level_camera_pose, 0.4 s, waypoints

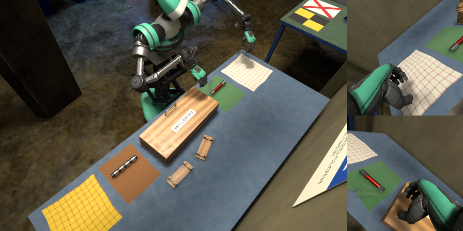R 192 1074 1019, 7 99 8, 84 -1 -55, 40, tips 15 19 124, 21 74 125, 4 74 125, -13 75 122, -28 77 109. L 568 1109 1390, -9 99 -6, -54 0 84, 40, tips 15 -19 124, 21 -74 125, 4 -74 125, -13 -75 122, -27 -76 109. Base. Camera 2069, 2 82 57, 100 -2 0
R548768505507599508584499445040t500500500i500500500m500500500r500500500l500500500 L642777598491599494446500584040t500500500i500500500m500500500r500500500l500500500 B500500500

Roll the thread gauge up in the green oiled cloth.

Ri500501500 L642777598491599494446500584041r501501500 B497562500
